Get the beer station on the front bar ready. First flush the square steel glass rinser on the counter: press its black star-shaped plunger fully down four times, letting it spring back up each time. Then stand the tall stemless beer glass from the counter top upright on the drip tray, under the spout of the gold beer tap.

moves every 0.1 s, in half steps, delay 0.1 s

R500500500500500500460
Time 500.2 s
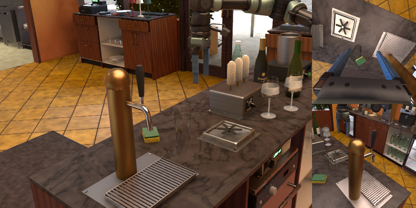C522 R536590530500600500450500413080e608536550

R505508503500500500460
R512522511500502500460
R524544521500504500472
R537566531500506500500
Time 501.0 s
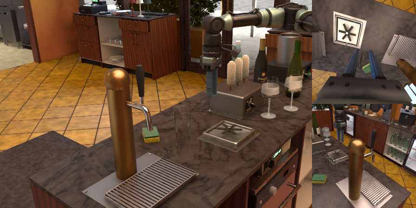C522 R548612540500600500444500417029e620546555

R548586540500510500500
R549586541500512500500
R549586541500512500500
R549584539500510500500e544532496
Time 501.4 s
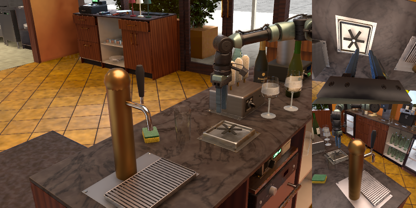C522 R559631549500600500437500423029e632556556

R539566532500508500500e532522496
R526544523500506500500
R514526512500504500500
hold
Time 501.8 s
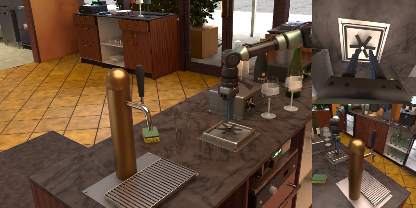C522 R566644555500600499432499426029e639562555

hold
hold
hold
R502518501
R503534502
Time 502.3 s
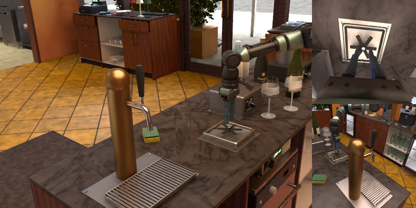C522 R566645556500600500432499426029e640563555

R503536499
R500532500
R500528500
R500522500
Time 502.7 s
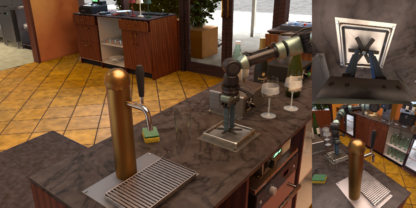C522 R567653556500600499432499426029e639567554

R500522500
R500530500
R500532500
hold
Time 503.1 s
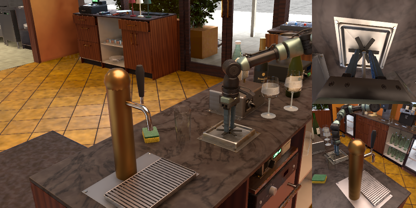C522 R567654556500600500432500426029e639569554

hold
R500516500
R500498500e502494501
R500482500500502500500e502480504
R500474500e505482503
R502490501
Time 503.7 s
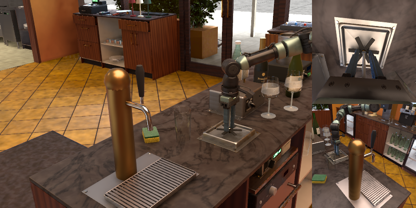C522 R567651556500600500432500427029e639566554

R500514500
R500524500
R500524500
R500524500
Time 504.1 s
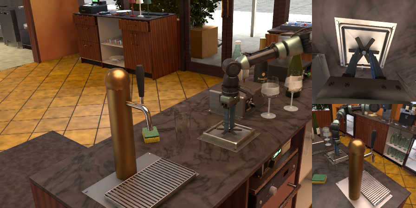C522 R567653556500600500432500427029e639568554

R500528500
R500530500
R500528500
R500514500
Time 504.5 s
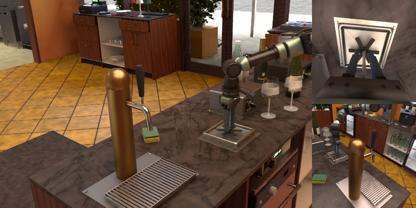C522 R567654556500600500432500427029e639568554

R500498500
R500482500
R500474500
R500490500
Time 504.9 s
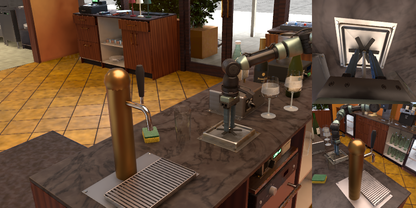C522 R567652556500600500432500427029e639568554

R500514500
R500526500e494508498
R500524500e496502499
R500522500e494508498
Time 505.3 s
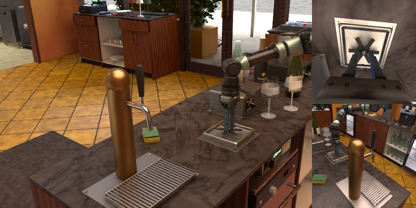C522 R567653556500600500432500427029e639568554

R500528500
R500530500
R500528500
R500514500
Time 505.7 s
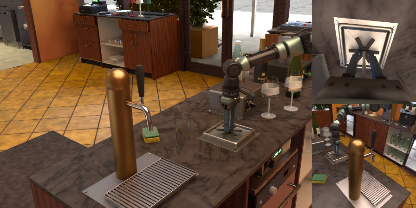C522 R567654556500600500432500427029e639568554

R500498500
R500482500
R500474500
R500492500
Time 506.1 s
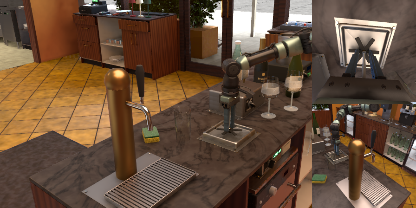C522 R567652556500600500432500427029e639567554

R499514502
R500524500
R500524500
R500524500
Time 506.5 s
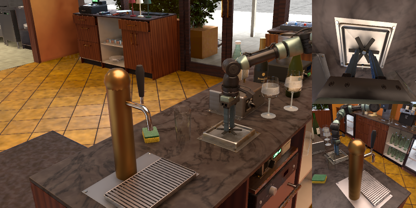C522 R567653556500600500432500427029e639568554

R500528500
R500530500
R500528500
R500512500e499498502
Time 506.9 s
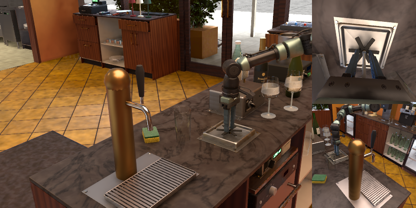C522 R567654556500600500432500427029e639569554

R500494500
R500474500
R500462500
R501474498
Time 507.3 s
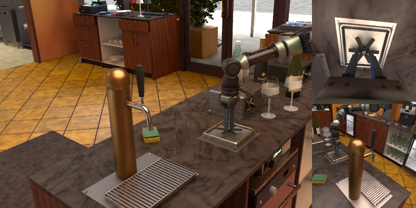C522 R567650556500600500432500427029e640566555

hold
hold
hold
R494498498503498502540
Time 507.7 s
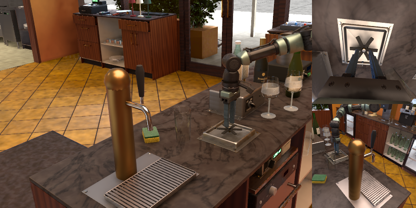C522 R567648556500600500432500427029e640565555

R487494494507496507540
R477490487514494515540
R468488483518492520531
R463486479520492524500
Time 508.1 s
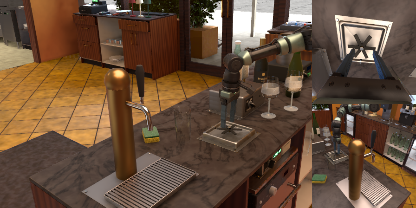C522 R564647554494600506434500425063e641565554

R462484478521492526500e511500498
R460484477521490526500
R457484478521490526500
R457486478520490528500
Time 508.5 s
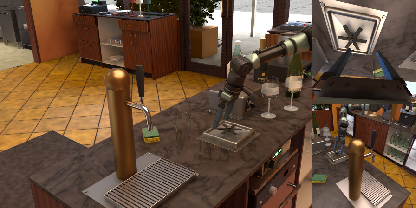C522 R556643550475595520439501421080e643565554

R458486480518490527500
R456486482518492527500
R454486483518492530500
R454486485517492529500
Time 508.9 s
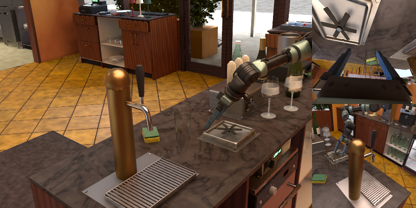C522 R546640545454583531445500417080e644572553

R458488490516492526500e500530490
R467490494512494518500
R479494495506496512500
R489496498504498508500
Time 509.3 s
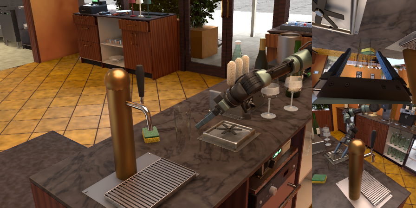C522 R537637543438570536449500414080e644578550

hold
R502500501500500500500
R500502500
R496502502
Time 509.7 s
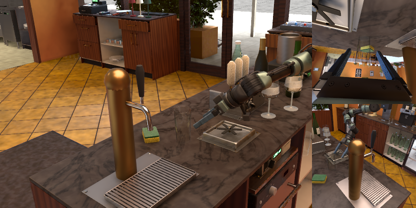C522 R536637542435567537450500413080e644580550

R487508508
R474516516
R454526524
R442532531
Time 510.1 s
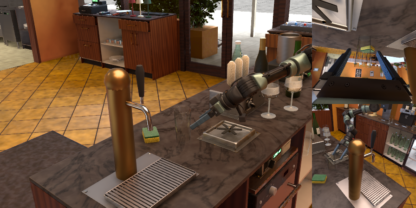C522 R531639545435567537450500413080e642581550

R444530532e450506499
R449522528
R460516523
R471510517
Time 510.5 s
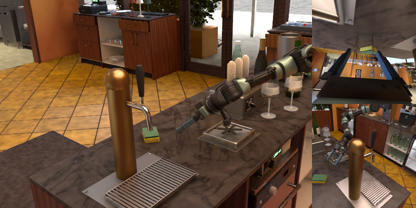C522 R519645552436567537450500413080e631583549

R486504510
R496502502
hold
hold
R500500500500500500460
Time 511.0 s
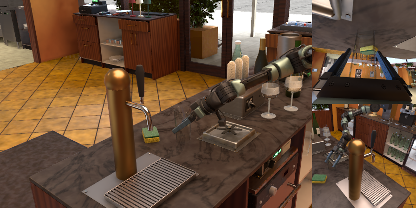C522 R516647553435567537450500413080e628583549

R500500500500500500460
R500500500500500500460
R500500500500500500490
R500500500500500500490
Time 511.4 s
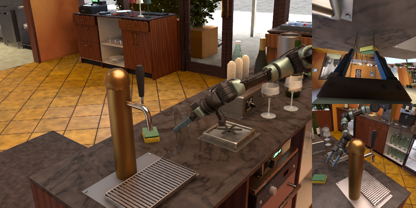C522 R516647553435567537450500413063e628584549

R500500500500500500490
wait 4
R500484500
R498468496
R493450483500496500500e492472512
R488442465500492500500e486468513
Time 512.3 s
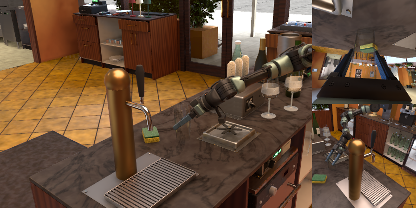C522 R516642553436567537450500413063e628582550

R486458461502492501500e484480506
R488482468502494501500e486494500
R493496483
hold
